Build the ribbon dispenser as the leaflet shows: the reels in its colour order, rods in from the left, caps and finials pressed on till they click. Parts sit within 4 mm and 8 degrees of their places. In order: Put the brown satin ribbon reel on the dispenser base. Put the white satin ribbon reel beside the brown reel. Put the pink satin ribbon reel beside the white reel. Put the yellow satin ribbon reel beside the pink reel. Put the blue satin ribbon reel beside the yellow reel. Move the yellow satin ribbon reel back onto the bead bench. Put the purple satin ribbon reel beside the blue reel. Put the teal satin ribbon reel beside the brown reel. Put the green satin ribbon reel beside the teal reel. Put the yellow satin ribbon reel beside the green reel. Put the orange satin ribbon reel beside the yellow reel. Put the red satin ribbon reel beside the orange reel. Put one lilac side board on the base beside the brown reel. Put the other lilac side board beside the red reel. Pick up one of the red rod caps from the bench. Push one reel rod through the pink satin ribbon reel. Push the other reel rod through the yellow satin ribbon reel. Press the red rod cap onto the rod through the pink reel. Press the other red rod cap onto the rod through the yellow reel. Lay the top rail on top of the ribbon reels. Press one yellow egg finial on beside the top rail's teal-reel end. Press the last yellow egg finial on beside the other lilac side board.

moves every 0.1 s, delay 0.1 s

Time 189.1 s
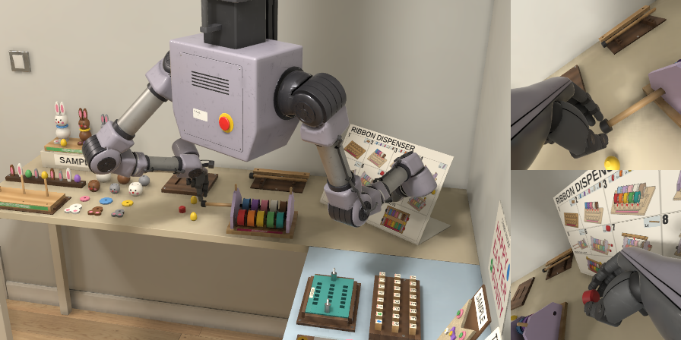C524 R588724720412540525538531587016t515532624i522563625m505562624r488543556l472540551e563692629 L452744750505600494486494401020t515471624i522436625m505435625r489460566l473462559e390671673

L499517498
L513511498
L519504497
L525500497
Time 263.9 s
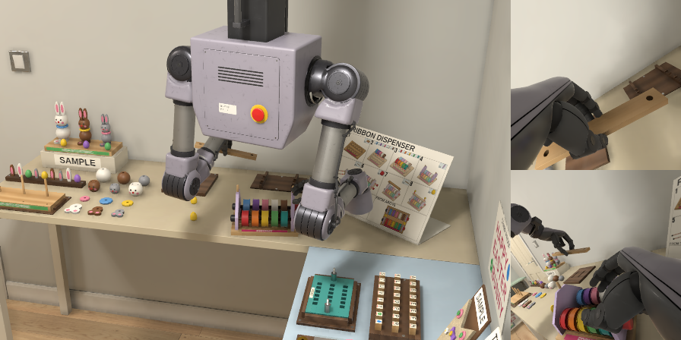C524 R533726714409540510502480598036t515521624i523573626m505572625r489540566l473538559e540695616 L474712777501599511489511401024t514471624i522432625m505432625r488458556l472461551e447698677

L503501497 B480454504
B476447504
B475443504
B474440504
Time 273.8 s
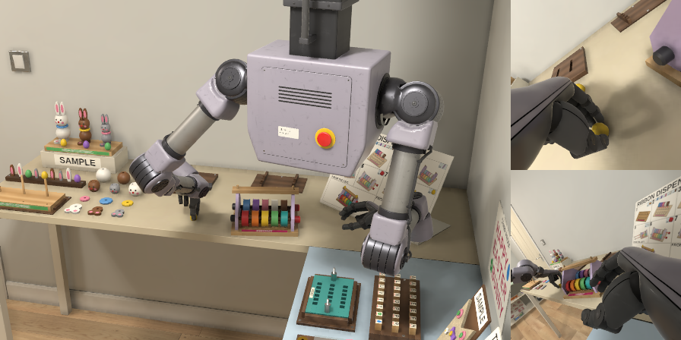C524 R567726674409540508499480598036t515521624i523573626m505572625r489540566l473538559e577695576 L448757742500600500498500400018t515472625i522440626m505438626r489460566l473463560e432675644

Lt502480494i499509496m500507496r500500498l500500498
Lt504467487i499513494m500511493r500500497
L500498500t504466486i499515494m500513494l500500497
L502488500500501500500i499517493m500514493r500500497
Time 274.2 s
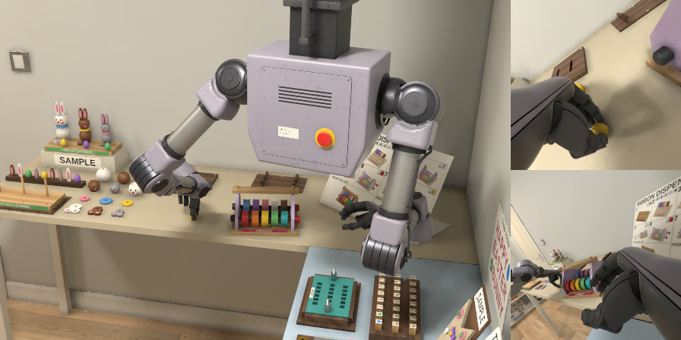C524 R567726674409540508499480598036t515521624i523573626m505572625r489540566l473538559e577695576 L448757742500600500498500400014t515470624i521441625m505440624r489460564l473463558e432675644

L507475499500502500500m500515493r500500497l500500498
L519465499500506500500l500500498
L531462498500510500500r500500497l500500498
L538462497500511500500
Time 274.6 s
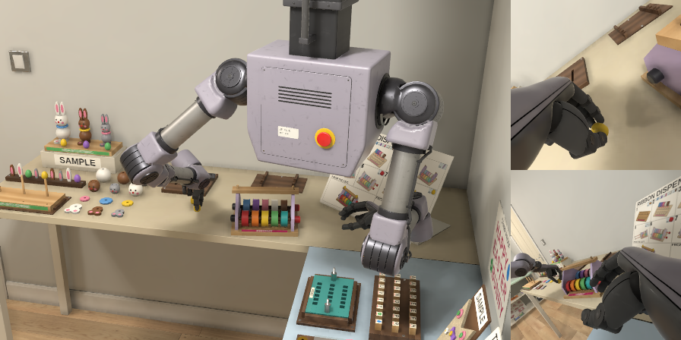C524 R567726674409540507499480598036t515521624i523573626m505572625r489540566l473538559e577695576 L453746741500600500492500400013t514469624i521441625m505440625r489460561l473463555e426669645

L541461496500512500500t505469487r500499497l500499498
L541460496499512500500
L539462497499512500500
L541463497500513500500r500499498l500499498
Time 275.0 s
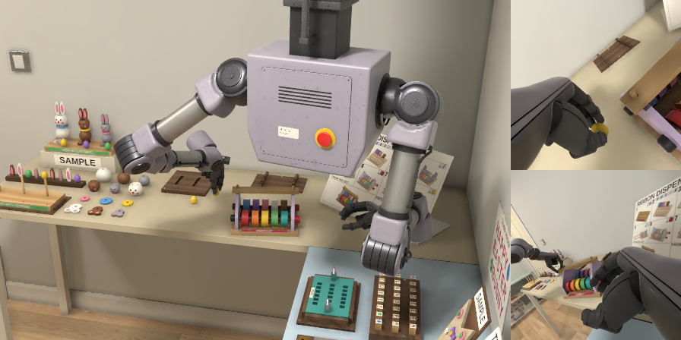C524 R567726673409540507499480598036t515521624i523573626m505572625r489540566l473538559e577695576 L470730740499600500476500403013t514469624i521441625m505440625r488459557l473462553e421663648

L543466497500513499500
L548476496499514499500
L553488496499516500500
L558496495500517500500r500499500l500499499
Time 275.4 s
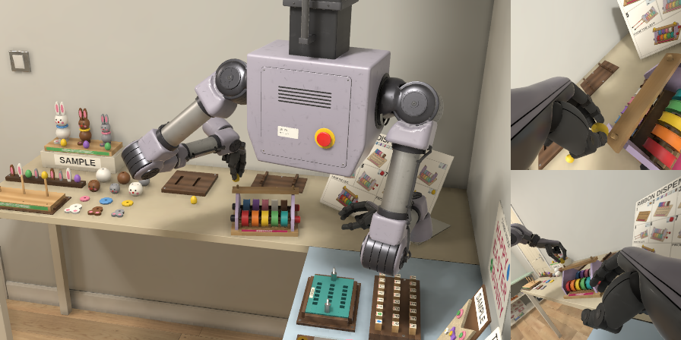C524 R567726674409540508499480598036t515521624i523573626m505572625r489540566l473538559e577695576 L488718738500600500457500410013t514469624i521441625m505440625r488458556l472461551e426669651

L558498495500517500500
L555499495500517500500
L555499496499517500500
L555500495499517500500
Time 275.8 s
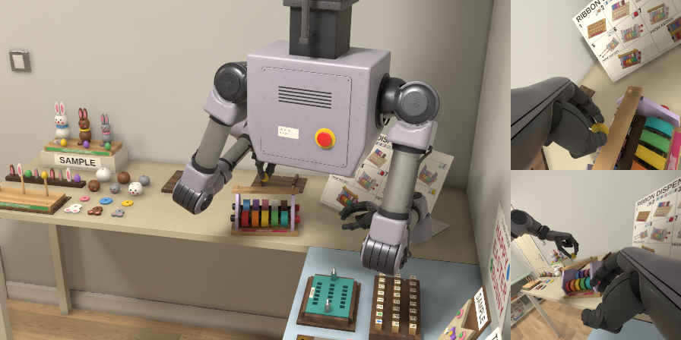C524 R567726674409540508499480598036t515521624i523573626m505572625r489540566l473538559e576695576 L511717736500600501437500423013t514468624i521441625m505440625r488457556l472460551e459692648

L552500496500516500500
L538505497500512500500
L523509498500507500500
L510507499
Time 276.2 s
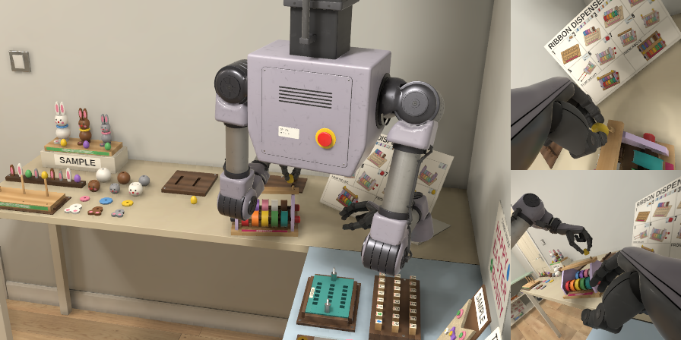C524 R567726674409540508499480598036t515521624i523573626m505572625r489540566l473538559e577695576 L530718735500600500423500437013t514468624i521441625m505440625r488457556l472460551e488698649

hold
hold
hold
hold
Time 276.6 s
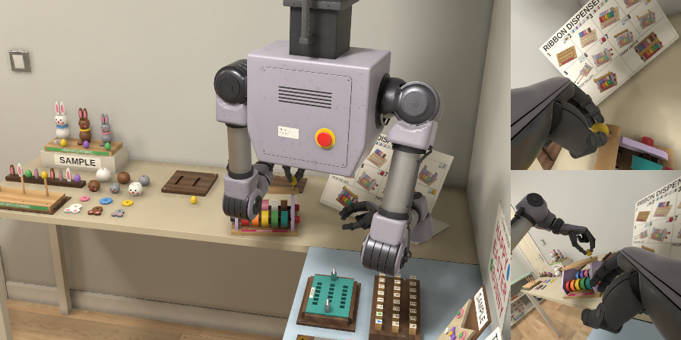C524 R567726674409540508499480598036t515521624i523573626m505572625r489540566l473538559e577695576 L532720735500600500422500438013t514468624i521441625m505440625r488457556l472460551e492699649

L500503499
L500504499499501501500
L501505499
L501505500500500500500
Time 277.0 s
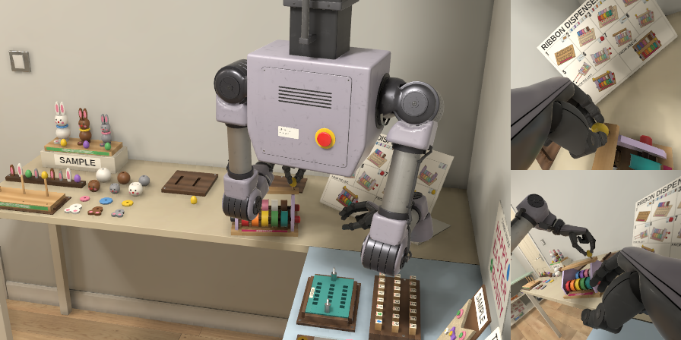C524 R567726673409540508499480598036t515521624i523573626m505572625r489540566l473538559e577695576 L532721734499600500421499438013t514468624i521441625m505440625r488457556l472460551e492699648

L500505500t506469487
L499504500
L500502500
hold
